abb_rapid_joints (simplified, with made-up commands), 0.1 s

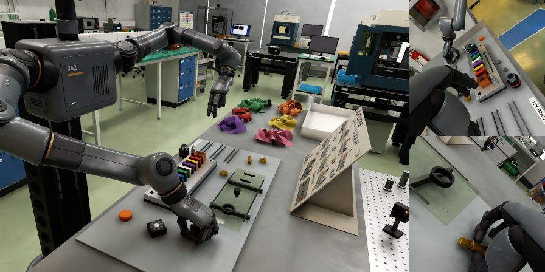R joints 65 61 -87 98 42 -41 66, 656 -177 8, 1 0 -100, 98 18 1, 3, tips 17 32 107, 25 58 108, 6 45 64, -14 43 57. L joints 61 105 -59 114 138 -65 -64, 467 319 188, 0 0 -100, -17 99 0, 96, tips 17 12 122, 29 -107 123, 6 -105 125, -13 -40 67. Torso joints 655. Base. Camera 888 -692 545, -38 83 -40, 89 44 7
T_ROB_R: MoveAbsJ [64.6,60.9,-86.9,97.8,42.2,-41.3,65.8], v10, fine, tool0;
T_ROB_R: g_MoveTo 2.7;
T_ROB_R: Set_thumb [16.6,32.4,107.2];
T_ROB_R: Set_index [25.0,58.5,108.5];
T_ROB_R: Set_middle [5.6,44.8,63.8];
T_ROB_R: Set_ring [-13.5,42.6,56.7];
T_ROB_L: MoveAbsJ [61.2,105.2,-59.4,114.0,138.4,-65.1,-63.8], v10, fine, tool0;
T_ROB_L: g_MoveTo 96.0;
T_ROB_L: Set_thumb [16.7,12.4,121.8];
T_ROB_L: Set_index [29.1,-106.7,123.2];
T_ROB_L: Set_middle [5.6,-105.5,125.3];
T_ROB_L: Set_ring [-13.1,-39.8,66.5];
Set_torso [655.0];
Set_base [0.0,0.0,0.0];

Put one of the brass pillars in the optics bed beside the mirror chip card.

T_ROB_R: MoveAbsJ [64.8,61.2,-86.8,98.1,42.6,-41.5,65.6], v20, fine, tool0;
T_ROB_R: g_MoveTo 0.5;
T_ROB_R: Set_thumb [17.8,38.4,105.1];
T_ROB_R: Set_index [24.0,52.8,106.0];
T_ROB_R: Set_ring [-13.3,41.7,57.3];
T_ROB_L: g_MoveTo 81.9;
T_ROB_L: Set_thumb [16.7,-1.6,123.8];
T_ROB_L: Set_index [28.1,-94.7,125.2];
T_ROB_L: Set_middle [5.6,-95.5,125.2];
T_ROB_L: Set_ring [-13.2,-39.8,66.6];
